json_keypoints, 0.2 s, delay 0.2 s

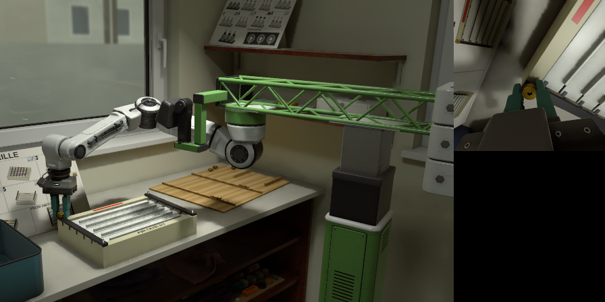R 753 442 94, 0 0 -100, -87 -50 0, 24. Base. Camera -445 1355 678, 51 -82 -25, -84 -54 3
{"arm": {"points": [752.8, 442.0, 213.9, 772.1, 453.2, 94.0, 734.1, 431.5, 93.8]}, "base": [0.0, 0.0, 0.000]}

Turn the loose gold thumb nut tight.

{"arm": {"points": [753.1, 442.1, 213.0, 778.7, 457.4, 93.2, 727.9, 427.7, 92.9]}, "base": [0.1, 0.0, 0.000]}
